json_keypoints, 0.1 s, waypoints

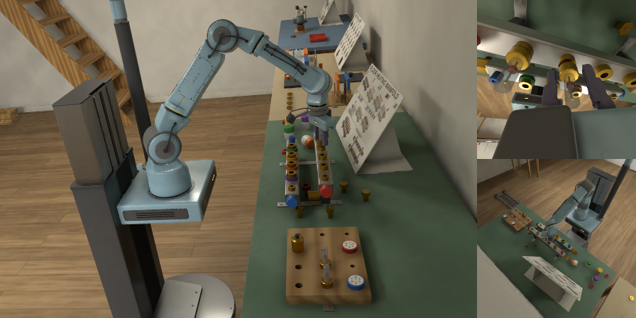R 581 54 962, -1 0 -100, 48 -88 -1, 37. Base. Camera 538 -1337 1591, -15 89 -44, 99 11 -11
{"arm": {"points": [582.7, 54.1, 1082.1, 567.8, 79.3, 962.3, 595.0, 29.7, 961.9]}, "base": [0.0, 0.0, 0.000]}

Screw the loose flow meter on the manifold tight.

{"arm": {"points": [579.0, 51.1, 1081.9, 559.0, 72.5, 962.2, 597.8, 31.4, 961.7]}}
